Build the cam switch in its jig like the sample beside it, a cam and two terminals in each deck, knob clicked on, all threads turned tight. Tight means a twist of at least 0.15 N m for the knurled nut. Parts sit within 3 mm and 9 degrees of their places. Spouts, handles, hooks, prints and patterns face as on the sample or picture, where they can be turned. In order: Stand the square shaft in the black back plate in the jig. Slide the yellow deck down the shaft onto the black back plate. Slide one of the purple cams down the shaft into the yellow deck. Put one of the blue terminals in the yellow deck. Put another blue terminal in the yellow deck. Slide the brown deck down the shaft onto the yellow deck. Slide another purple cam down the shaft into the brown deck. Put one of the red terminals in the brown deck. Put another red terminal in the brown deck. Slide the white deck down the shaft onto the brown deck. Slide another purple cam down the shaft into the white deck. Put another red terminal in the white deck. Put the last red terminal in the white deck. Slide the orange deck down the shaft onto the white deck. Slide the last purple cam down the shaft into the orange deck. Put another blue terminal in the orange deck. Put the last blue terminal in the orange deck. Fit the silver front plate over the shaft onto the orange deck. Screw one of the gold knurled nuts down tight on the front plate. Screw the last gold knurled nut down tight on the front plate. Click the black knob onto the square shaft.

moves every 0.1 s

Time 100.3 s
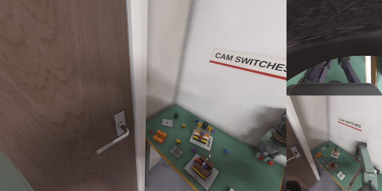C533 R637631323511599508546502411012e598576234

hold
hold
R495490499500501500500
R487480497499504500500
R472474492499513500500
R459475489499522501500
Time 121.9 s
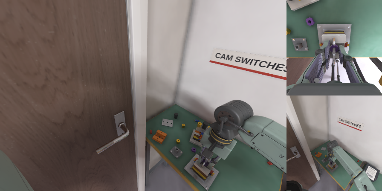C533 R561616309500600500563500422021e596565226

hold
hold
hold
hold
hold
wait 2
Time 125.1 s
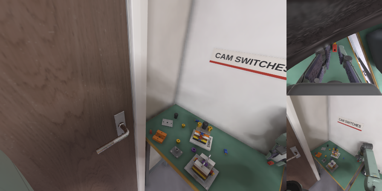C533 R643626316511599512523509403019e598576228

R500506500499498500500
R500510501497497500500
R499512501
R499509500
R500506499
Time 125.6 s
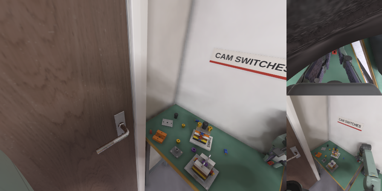C533 R643630316511599509525506403019e598578229

hold
R500501500
R500501500500500500489
hold
hold
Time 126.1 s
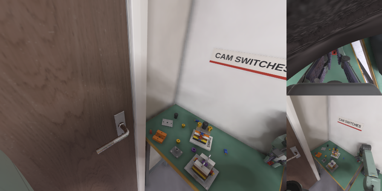C533 R643631316511599509525506403012e598578229

hold
hold
hold
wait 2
R496490499
R489481498500503500500
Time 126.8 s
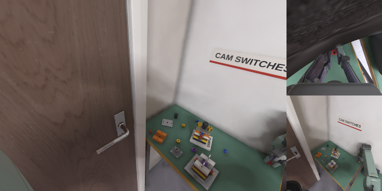C533 R643630316511599509525506403012e598577229

R476474496499508500500
R464475495499514501500
R455478493499520502500
R450482492499524502500
R447485491498526502500
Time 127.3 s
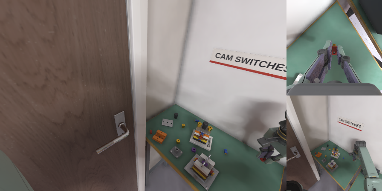C533 R626619314512599506502506400012e596569223

R447488492498526503500
R446490492499527504500
R445491491499527504500
R447493491499526503500
R446495492499526503500
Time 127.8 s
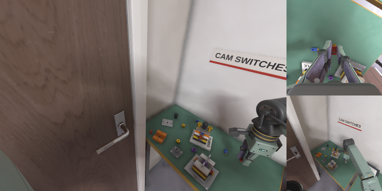C533 R596612309509600498452503412012e594562220

R446496492500525503500
R448498492500524503500
R454501493500518503500
R461503495500512502500
R471505497500506502500
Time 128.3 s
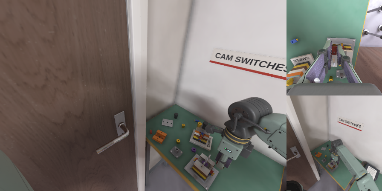C533 R571612305505600496424501435012e593557221

R482506498
R492504499500501501500
hold
R500500500
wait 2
R500502500
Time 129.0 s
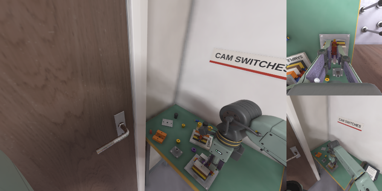C533 R566614304504600496423500437012e593557221

R500504500500499500500
R500505500
R500504501
hold
R500501500
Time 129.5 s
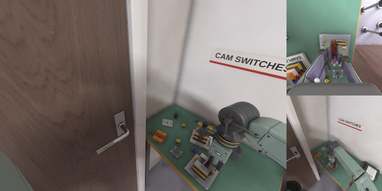C533 R566616304504600496423500436012e593558222

hold
hold
R500500500500500500510
R500500500500500500506
hold
hold
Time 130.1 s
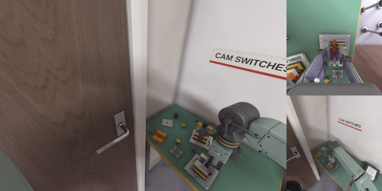C533 R566616304504600496423500436018e593558222

hold
hold
R500488500
R500475500
R499460501
R495457505
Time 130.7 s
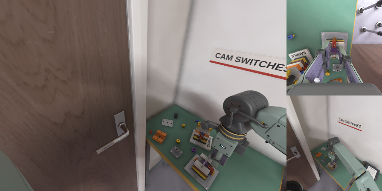C533 R565604305504600496423501436018e592554221

R482471519500503500500
R468492533500507501500
R460506541500511501500e502491556
R460510541501515500500e502501558
R459513540501517501500e499503558
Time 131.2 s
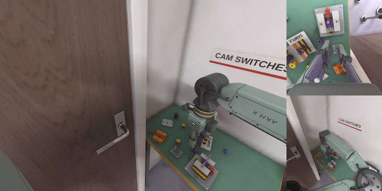C533 R550601320503600496414500448018e592547244

R461514539502516501500e497510556
R460515540502516501500e493510557
R460517540502517501500
R460518540502517500500e485508553
R461519539502517500500e484517553
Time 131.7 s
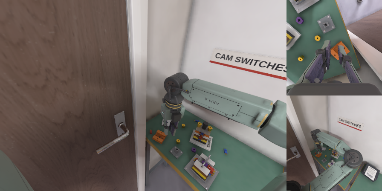C533 R527610343501600497402501479018e587550273

R463522538502516501500e482516548
R464524537502515501500e479511543
R468525532502512500500
R475524526502509500500
R483522517
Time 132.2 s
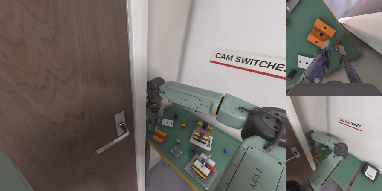C533 R511622359500600499400500501018e576556295

R491517509501502500500
R497510504
hold
hold
hold
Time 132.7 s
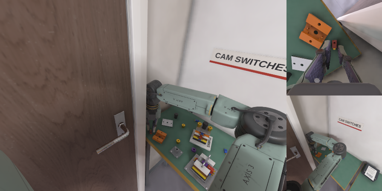C533 R510625361500600500400500502018e574558298

R500505500
R500510500
R500512500
R500510500
R500506500
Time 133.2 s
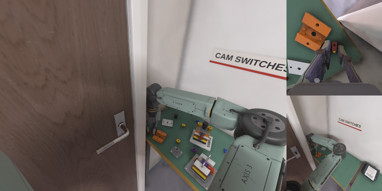C533 R510630361500600500400500502018e574560298

R500503500
hold
R500500500500500500490
hold
hold
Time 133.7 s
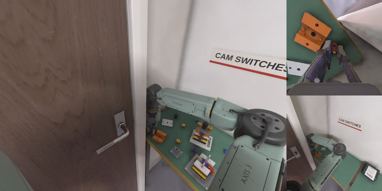C533 R510630361500600500400500502012e574561298

R500500500
hold
hold
hold
hold
R500490500
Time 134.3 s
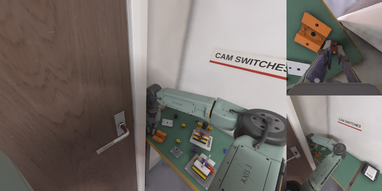C533 R510630361500600500400500502012e574561298

R502479498500499500500
R513473487500496500500
R525473475500492500500
R534478468500487500500
R537483464499483500500
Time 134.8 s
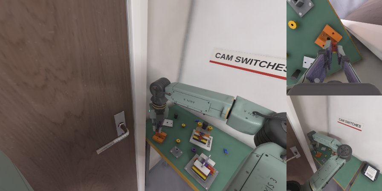C533 R519618352500600501400500490012e581555287

R538488463499481500500
R540490462499480500500
R539492462499481500500
R539493462499481500500
R539495462499481500500e516515448
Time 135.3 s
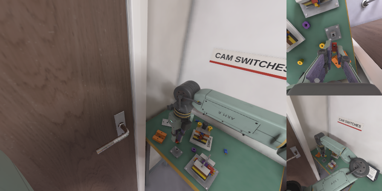C533 R539613333500600500409500457012e593557260

R539496462499481500500
R534499467500485500500
R529502472500489499500
R521505480499494499500
R512507488
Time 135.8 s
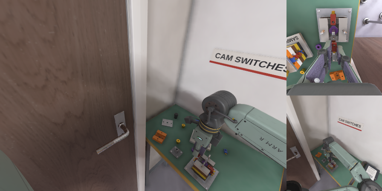C533 R555613316500600501422501437012e597565237

R506505495
hold
hold
hold
R500501500
R500503500
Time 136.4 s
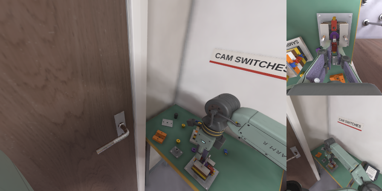C533 R557614315500600500422500437012e597566235

R500505500
R500505500
R500503500
hold
hold
R499500500500500500510
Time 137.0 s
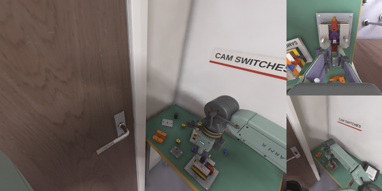C533 R557616315500600500422500437012e597566235

R500500500500500500506
R500500500
hold
hold
hold
R495495505500499500500
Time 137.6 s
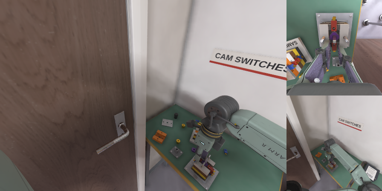C533 R557616315500600500422500437018e597566235

R489491512500498500540
R480490521500496500540
R472493529500495500540
R467496534500493500540
R465500536500491500540
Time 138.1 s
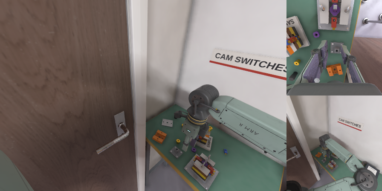C533 R545612327500600500428500431036e596562253

R465503536500491500540
R466506536501491500535
R467510535501491501500
R468514533501491501500
R473518528501493500500
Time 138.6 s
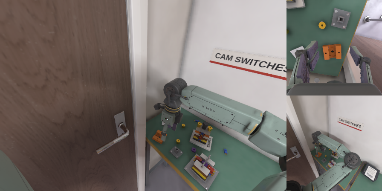C533 R528616345500600499440499420080e588562279

R480520521501495500500
R489518512
R495515506501499500500
R498509502
hold
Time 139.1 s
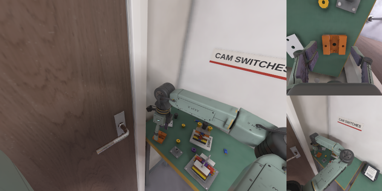C533 R521624352501600500444500417080e584565287

hold
hold
R500507500
R500515500
R500518500e501513502
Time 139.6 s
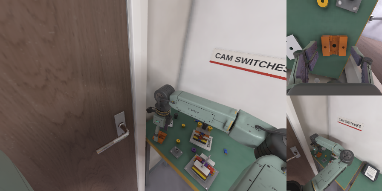C533 R521627352500600500444500417080e585567287

R500514500
hold
R500502500
R500500500
R500500500500500500476
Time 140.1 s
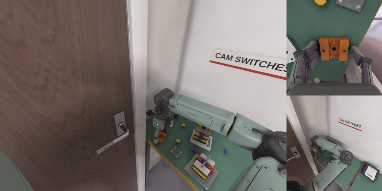C533 R521631352500600500444501417080e585570287

hold
hold
hold
hold
hold
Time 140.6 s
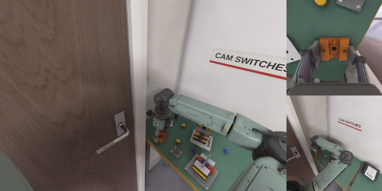C533 R521631352500600500444501417064e585570287

hold
hold
hold
hold
R503491497500500500504
R507482493
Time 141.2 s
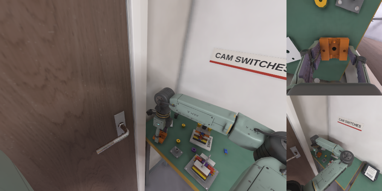C533 R522629351500600501444501417063e585569286

R514474485500502500500
R520471478499505500500
R526471472499507500500
R530472469499507500500
R532474466500507500500
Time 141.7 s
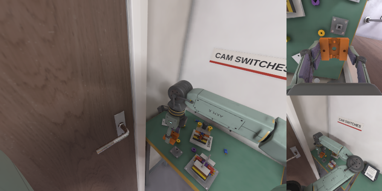C533 R535614338500600501436501423063e591562271

R533476465500508500500
R532480465499508500500
R533482465499507500500
R533485465499507500500
R533488465499507500500e501496449
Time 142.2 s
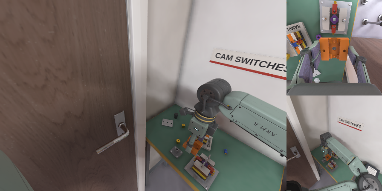C533 R552604319500600501426501433063e596560244

R530494469499505500500e496489452
R524500474499504500500e495493460
R516507483
R508510491
R503507497
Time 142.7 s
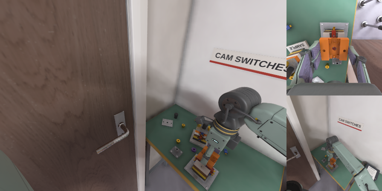C533 R561606309500600500423500436063e595559227

R501502499
hold
hold
R500501500
R500502500
R500503500
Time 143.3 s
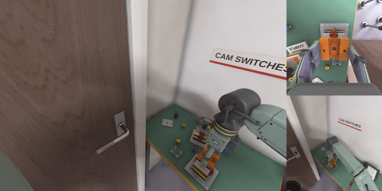C533 R561607309500600500423500436063e595559226

R500505500
R500506500
R500506500
R500505501
R500505501
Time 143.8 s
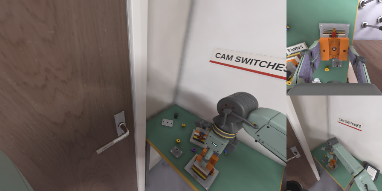C533 R561609309500600500423500436063e595560226

R500506500
R500506500
R500505500
R500505500
R500506500
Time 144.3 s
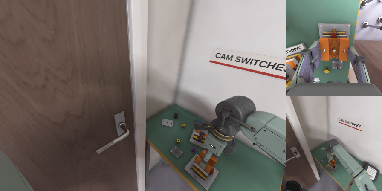C533 R561613309500600500423500436063e595562226

R500506500
R500505500
R500506500
R500505500
R500503500
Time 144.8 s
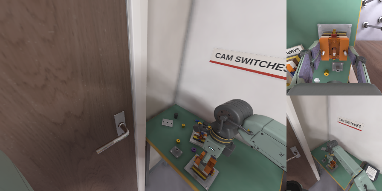C533 R561615309500600500423500436063e596563226

hold
hold
R500501500500500500511
hold
hold
hold
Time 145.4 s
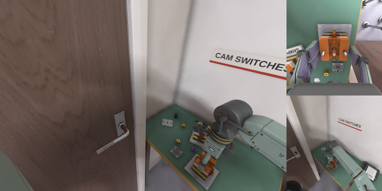C533 R561616309500600500423500436075e596563226

hold
hold
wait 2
R500490500500493500500
R500482501500486500500
R500478502500476500500
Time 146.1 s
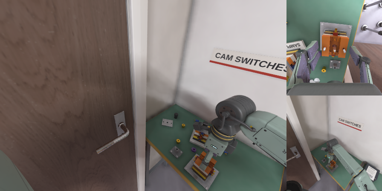C533 R561612310500600500430500429074e596563227

R500481503500468500500e499493505
R500483505500464500500e498488505
R500485507500464500500e499490507
R500488510500463500500e498488509
R500491513500462500462e499492512
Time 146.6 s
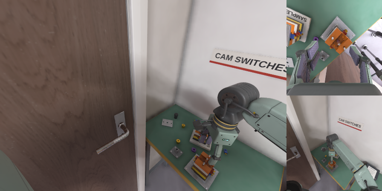C533 R561603313500600500491500400074e595558230

R500496514500462500500
R500500516500462500500e502502517
R501505516500463500500e501498514
R500507515500463499500e502503514
R500510514501462500500e503513517
